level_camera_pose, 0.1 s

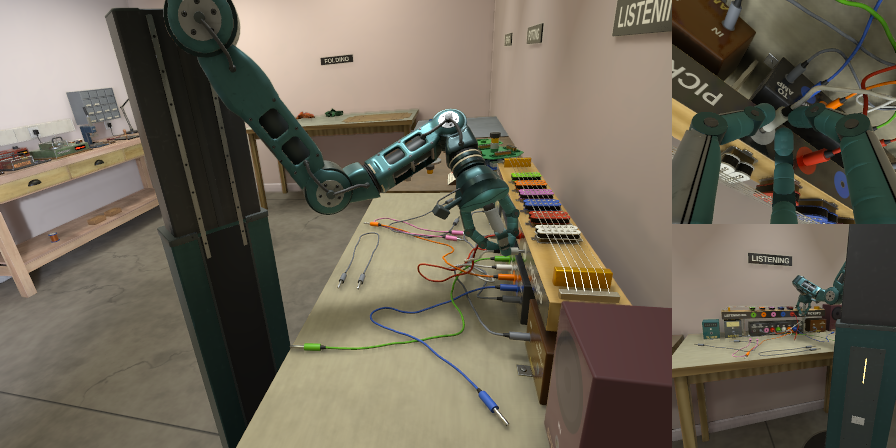R 282 347 668, 36 92 -16, 13 12 98, 15, tips 0 -18 153, 12 7 150, -13 8 152. Base. Camera 505, -4 38 92, 100 10 0
R570587417536592484513512598015t500500500i500500500m500500500 B500500500

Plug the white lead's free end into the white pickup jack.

R570587417536592484513512598025t500499500i508505503m496502501
